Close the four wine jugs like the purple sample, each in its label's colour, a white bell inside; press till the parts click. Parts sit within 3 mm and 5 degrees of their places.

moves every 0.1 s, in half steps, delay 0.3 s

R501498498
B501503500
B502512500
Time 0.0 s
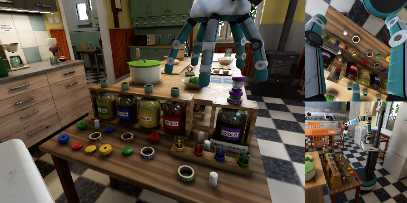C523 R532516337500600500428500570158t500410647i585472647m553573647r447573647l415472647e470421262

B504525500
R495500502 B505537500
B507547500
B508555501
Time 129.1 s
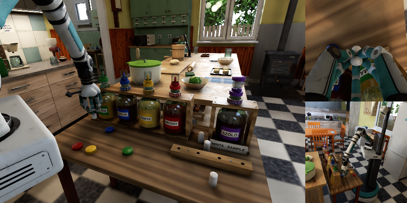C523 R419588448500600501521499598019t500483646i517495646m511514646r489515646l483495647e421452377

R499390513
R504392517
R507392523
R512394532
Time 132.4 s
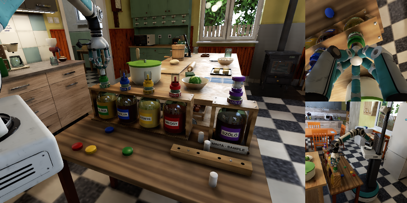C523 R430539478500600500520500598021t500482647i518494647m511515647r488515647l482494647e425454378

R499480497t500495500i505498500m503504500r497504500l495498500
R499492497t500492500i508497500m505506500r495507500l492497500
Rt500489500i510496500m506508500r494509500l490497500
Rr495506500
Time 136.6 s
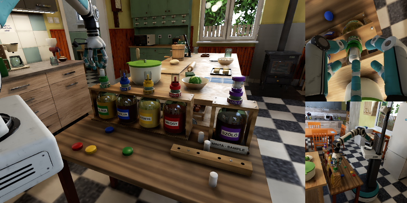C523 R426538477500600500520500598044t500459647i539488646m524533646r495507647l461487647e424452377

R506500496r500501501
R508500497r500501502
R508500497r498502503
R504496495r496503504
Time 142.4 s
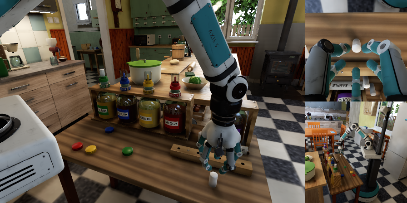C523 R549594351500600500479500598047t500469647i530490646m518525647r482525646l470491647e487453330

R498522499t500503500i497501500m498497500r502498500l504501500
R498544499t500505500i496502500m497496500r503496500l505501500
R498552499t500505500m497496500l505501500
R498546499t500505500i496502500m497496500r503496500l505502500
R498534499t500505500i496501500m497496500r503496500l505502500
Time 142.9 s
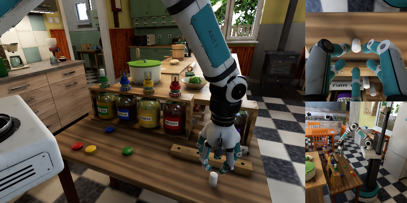C523 R549596351500600500479500598046t500469647i529490646m518525647r482525646l470491647e488454331

R500518500t500505500i496501500m497496500r503496500l505502500
R498506499t500505500i495501500m497496500r503496500l505502500
Rt500505500i495501500m497496500r503496500l506502500
Rt500505500i495501500m497496500r503496500l506502500
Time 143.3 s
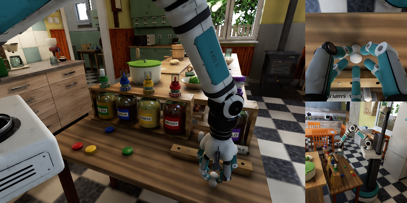C523 R549606352500600500479500598033t500476647i525492646m514520647r486520647l477493647e492460332

Rt500505500i495502500m497495500r503496500l506502500
Rt500500499i495502500m500499499r500499500l501500499
Rt500503498i498501498m497496497r502497498l505501497
R497498501t500506497i494502496m494492495r505493495l510503495
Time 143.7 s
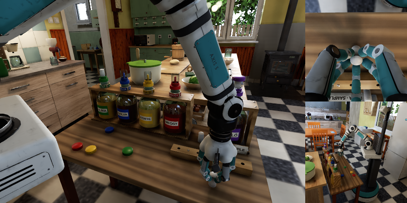C523 R549607352500600500479500598023t500481647i519493647m512516647r489516647l482495647e493461333

R496484505t500509496i490503494m492489494r508490493l513504493
R490466513t500507497i492503496m494491496r506492496l511504495
R479448528i492503496m494492495r505493496l510503495
R468440543
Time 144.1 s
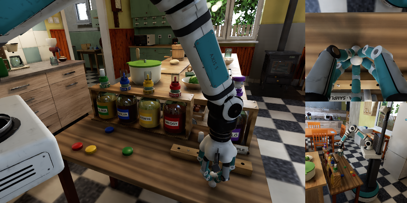C523 R549607352500600500479500598021t500482647i518494646m511516647r489515647l483495647e492461333

R461432555i491503496r505492496
R456428561t500508496l511503494
R457428564i490503495m493491494r506492495l511504494
R456430566t500509495i489504494m492490493r507491494l513504493
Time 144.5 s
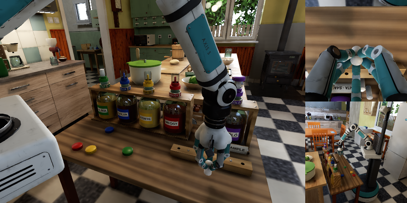C523 R545597358500600500479500598020t500483647i518494646m511515647r490515646l484495647e486454334

R456430566m492489493r507490493
R454430565r507490494
R456430566i489504494
R458430567
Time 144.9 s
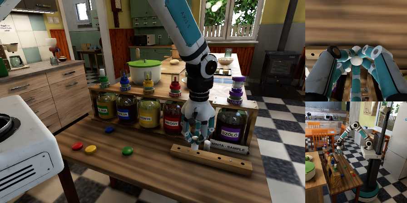C523 R535582372501600500479500598020t500483647i517494646m511515647r490515646l484495647e474444338

R458430567
R457430569
R459430569
R460432568
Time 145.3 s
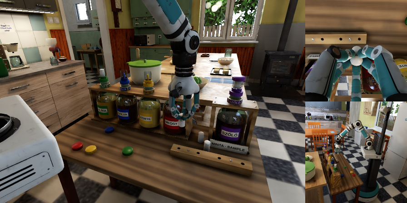C523 R526567387501600500479500598020t500483646i517494646m511515647r490514646l484495647e464437340

R460432568
R459432569
R461432570
R463434571
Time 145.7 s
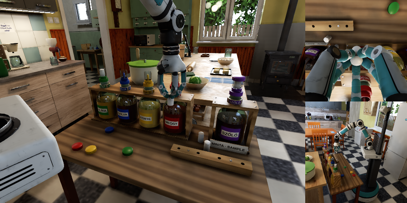C523 R517552403501600500479500598020t500483646i517494646m511515647r490514646l484495647e455434342

R464436574
R465440576
R463448580
R463458584
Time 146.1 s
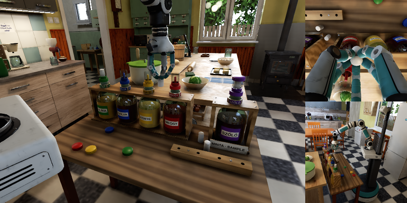C523 R508537419501600500479500598020t500483646i517494646m511515647r490514646l484495647e450433345

R465476581
R469494572
R477504553
R483506534
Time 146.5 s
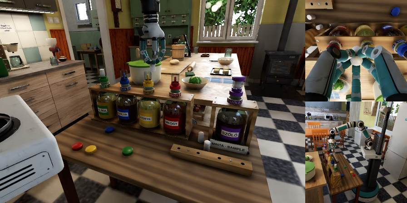C523 R500526437500600500479500598020t500483646i517494646m511515647r490514646l484495647e449437353

R491504516
hold
hold
R500498496
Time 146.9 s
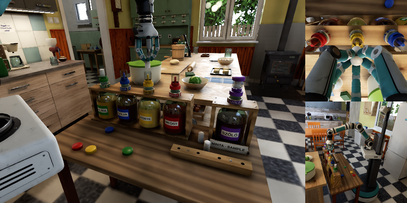C523 R494526450500600500479500598020t500483646i517494646m511515647r490514646l484495647e449442361

R500500496
R502508496495500502500
R503518497492500503500
R503528497495500502500
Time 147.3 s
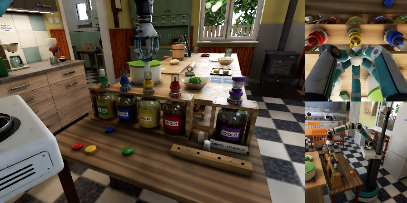C523 R494526450500600500479500598020t500483646i517494646m511515647r490514646l484495647e449443361

R502532496
R500532496
R500530496
R501524498
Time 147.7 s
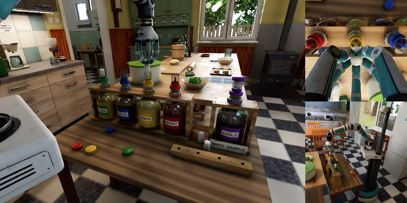C523 R494531450499600496479504598020t500483646i517494646m511515647r490514646l484495647e450445364

R499516497
R500506496
hold
Ri488503494r508491494l514504493
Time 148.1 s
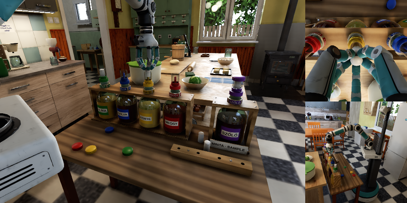C523 R495537450499600496479504598020t500483646i517494646m511515647r490514646l484495647e451447365

hold
hold
hold
hold
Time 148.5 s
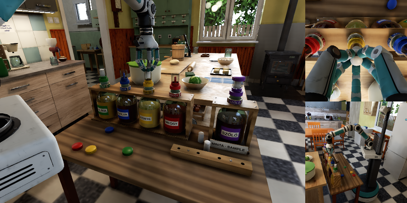C523 R495538450499600496479504598020t500483646i517494646m511515647r490515646l484495647e451447365

R502498496
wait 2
R500496496
hold
R500498496t500505498i494502497m496495497r504495497l507502496
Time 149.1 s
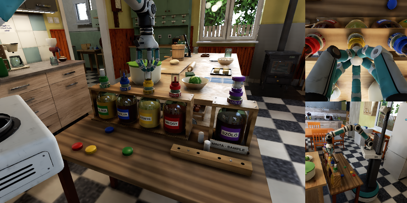C523 R495538450499600496479504598020t500483646i517494646m511515647r490515646l484495647e451447365

Rt500500501i499500500m500499500r500499500l501500500
R501500498t500499500i501500500m500501500r500501500l499500500
Rm500501500r500501500
R499492497t500499498i501500499m500501499r500501499l499500499
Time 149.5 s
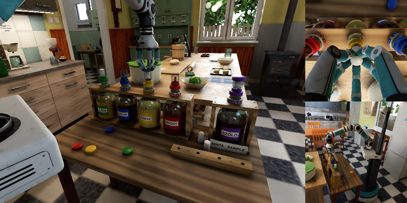C523 R495538450499600496479504598020t500482647i517493646m511515647r490515646l484495647e451447365

R500478496t500499499m501501499r499501499
R500474496t500495500i505498500m503504500r497504500l495498500
Rt500492500i508498500m505506500r495506500l491497499
Rt500490500i511497500m506508500r493508500l489496499
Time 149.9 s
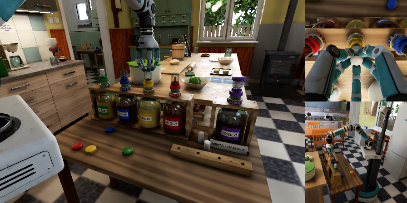C523 R495538450499600496479504598024t500481646i519493646m512517647r489517647l482495647e451447365

Rt500492500i508498500r495506500
Ri504499500l495498500
hold
Rt500490500i509497500m506508500r506491501l490497500
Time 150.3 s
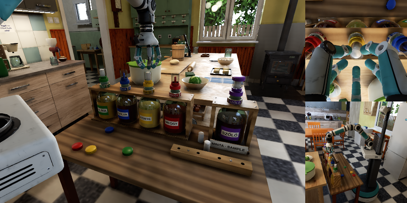C523 R495535450499600496479503598041t500472646i527491646m517523646r484523646l473492646e450446364

hold
Rr507491501
Rr507491500
Rr507491499
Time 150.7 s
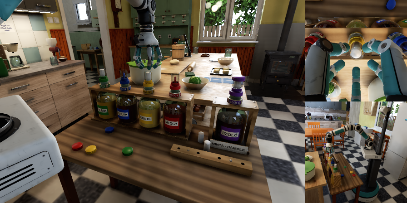C523 R495535450499600496479504598050t500464646i533489646m521529647r484522647l466489646e450446364

Rr506491498
hold
hold
hold
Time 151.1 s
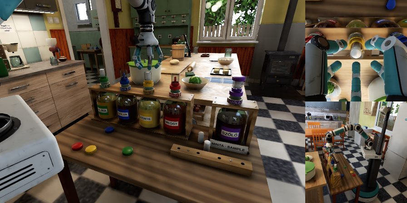C523 R495535450499600496479504598047t500459646i539487646m524533647r492511648l461488646e450446364

hold
R503506497
R508516497
R506520496
R503516497
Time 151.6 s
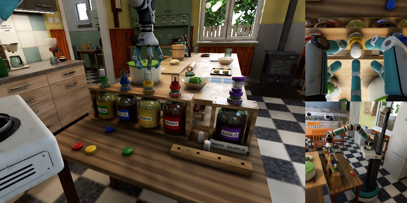C523 R495535450499600496479503598044t500459646i539487646m524533647r495507646l461488646e450446364

R501510498
R499506497
R496502494r500500501
R494500493r499501502
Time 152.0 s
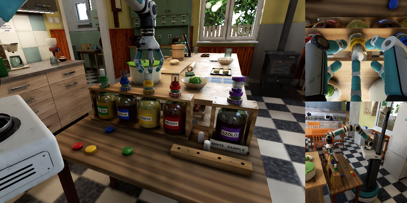C523 R496540450499600496479504598044t500459646i539487646m524533647r495507646l461488646e451447365

R494500493r498503503
R494498493r497505504
R496496494r496507504
R498492495498500499500r496507504
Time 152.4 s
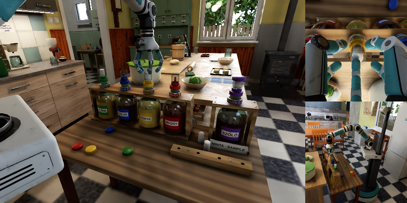C523 R495540449499600496479503598042t500459646i539487646m524533647r496505646l461488646e451447365

R500480496
R499470497r499503500
R499476497r502498497
Rr503496497
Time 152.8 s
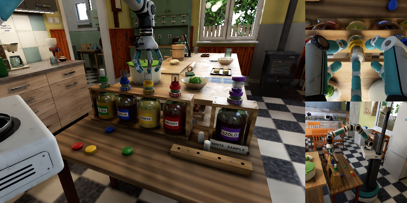C523 R494539449499600495479504598047t500459646i539487646m524533647r493510649l461488646e451446365

R502496496r502496498
hold
hold
hold
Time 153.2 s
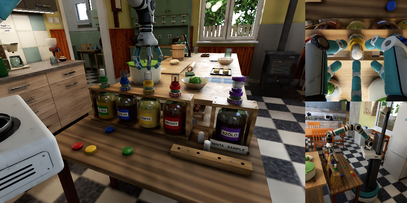C523 R494535449499600495479504598045t500459646i539487646m524533647r495509647l461488646e450446364

R506486485t500503500i498501500m498497500r486518500l503500500
R514474469t500504500i494502500m497496500l506501500
R521470446502496501500t500504500r488516500l509503500
R527474429502490501500t500504500m497496500l504501500
R534486412502484501500t500504500i496501500m497496500l504501500
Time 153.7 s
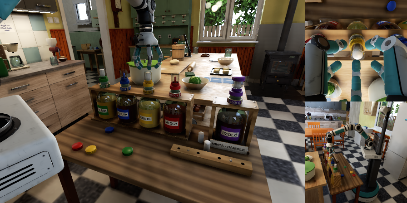C523 R495534448499600495479504598046t500460646i538487646m524532647r493510647l461488646e450445363

R537502405503480499500t500504500l502501500
R540522404503480499500t500504499i494502498m496495498r504495498l506502498
R540536408500480500500t500515494i479507491m487482490r514482489l521507490
R541550415500480500500t500500501i500500501m499499500r501500500l500500501
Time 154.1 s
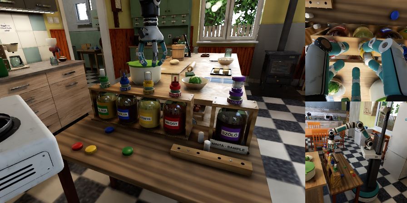C523 R501530434499600497472503596051t500465646i533489646m520528647r482525647l468489646e450437353

R544558423500482500500t500507497i491503496m494491496r505493496l509503496
R546566430500484500500t500493503i510497504m506509505r492510505l489497505
R549572438503486499500i507498503m505507503
R552576446503488499500
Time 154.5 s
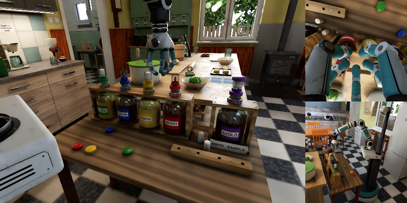C523 R510537414500600498457501590026t500475643i520493642m512516642r489515641l481494642e451433344

R553576453501488498500
R556578461501490498500r499502501
R560580467501492498500
R564580473500494500500
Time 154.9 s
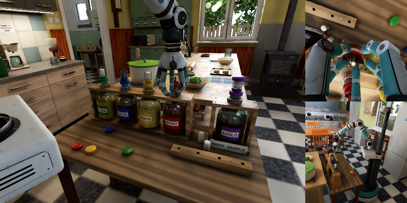C523 R520553401499600499448500585044t500469646i528491646m517524646r483524646l471491646e458435343

R565578480500496500500
R570576489501498498500
R571572496501498498500
R567564501
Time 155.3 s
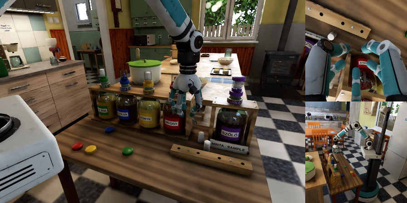C523 R534571394499600499442500581047t500468646i529490647m518525646r482525647l470491647e471445346

R559554506
R545538507
R531526505
R517512501
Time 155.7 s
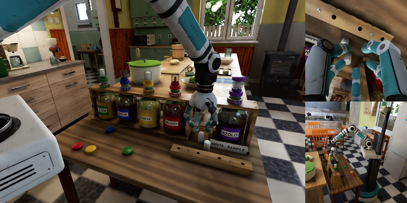C523 R549587393499600499441500581047t500468646i529490647m518525646r482526647l470491647e484460350

hold
hold
hold
hold
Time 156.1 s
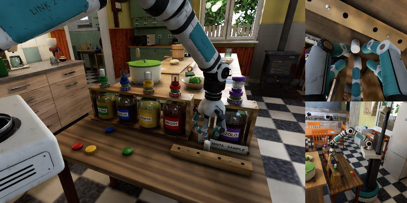C523 R556594394499600499441500581047t500468646i529490647m518525646r482526647l470491647e489469351

R498498499
R497498501
hold
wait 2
R499520497t500503500i497501500m498498500r502497500l503501500
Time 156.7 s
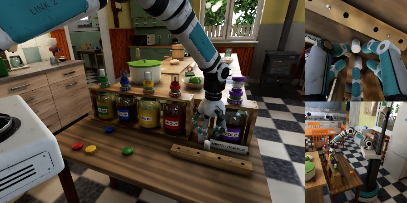C523 R556594394500600500441500581047t500468646i529490647m518525646r482526647l470491647e489469351

R499542497t500505500i495502500m498497500r503495500l505501500
R501552498m498497500
R500546500t500505500i495502500m498497500r503495500l505501500
R498534499t500505500i495501500m498497500r503495500l505502500
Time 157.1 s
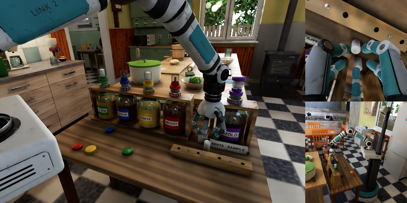C523 R556597394500600500441500581044t500470646i528491647m518524646r482524647l471491647e489470351

R498518499t500505500i495501500m497497500r504496500l505502500
R499506497t500505500i495502500m497497500r504495500l505502500
Rt500505500i495502500m497496500r504495499l505502500
Rt500505500i495502500m498496500r504495499l505502500
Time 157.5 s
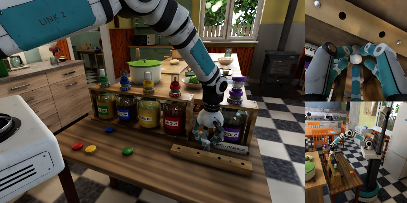C523 R557606394500600500441500581033t500476647i522493647m515521646r486519647l477493647e491476353

Rt500505500i494502500m498496500r501499500l505502500
Rt500499499i499500499m497496500l501500499
Rt500499499m497496500r500499499
R498496499t500505498i493502497m498497498r504493497l507501497
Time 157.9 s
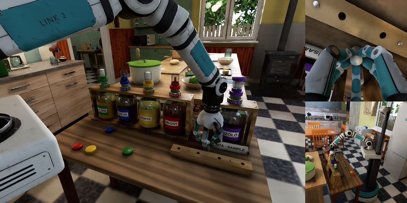C523 R557607394500600500441500581023t500481647i518494648m512517646r489515647l482494647e492477353

R496482498t500509497i488504495m496494496r507490495l512504495
R492460499t500511495i485505492m494491493r509488492l515506492
R483438499t500510495i485504492
R474422500m493491494r508488492l514504493
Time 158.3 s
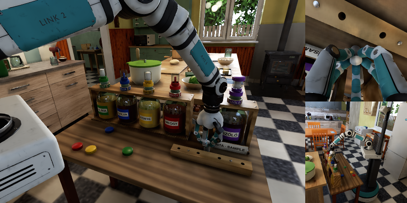C523 R556607394500600500441500581021t500482647i517495647m511515647r489515647l482494647e492477353

R466408503
R461400505
R460398507
R461400509
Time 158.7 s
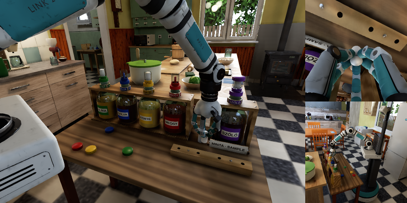C523 R552593394500600500441500581019t500483646i517495647m511515646r490514647l483495647e487467351

R461400514
R462400518
R464400522
R467402527
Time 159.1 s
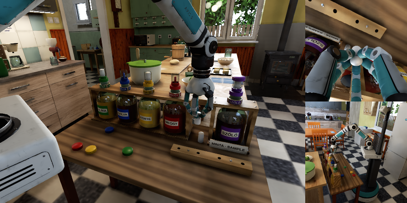C523 R544571397500600500441500581019t500483646i517495647m511515646r490514647l483495647e477451348

R468404534
R469406541
R472410549
R474416559
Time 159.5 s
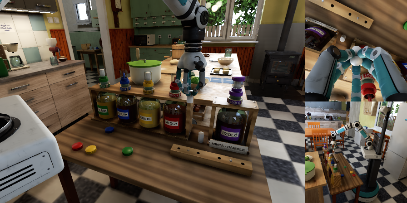C523 R536549402500600500441500581019t500483646i517495647m511515646r490514647l483495647e466441345

R480428572i486502493l513505493
R482444582
R486468583
R489490576
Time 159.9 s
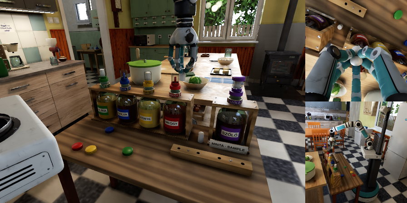C523 R530530415500600500441501581019t500483646i517495647m511515646r490514647l483495647e460438346

R491506557
R492510538
R495506517
hold
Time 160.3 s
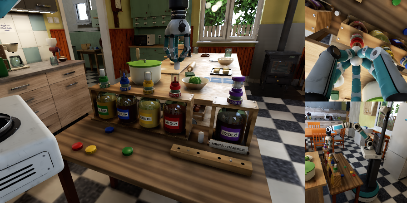C523 R527525432500600499441501581019t500483646i517495647m511515646r490514647l483495647e462445355

hold
hold
hold
R502498496
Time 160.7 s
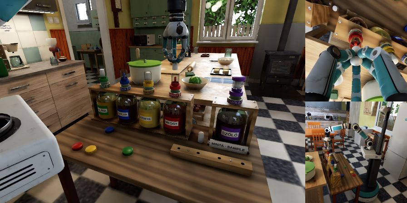C523 R526526436500600499441500581019t500483646i517495647m511514646r490514647l483495647e462448358

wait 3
R502508496
R502520496
R502530496
R500532496
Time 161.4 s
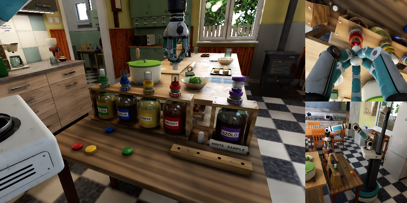C523 R527527436500600500441500581019t500483646i517495647m511514646r490514647l483495647e463448358

R500532496
R499530497t500509496m492492494l514504493
R499524497
R499516497
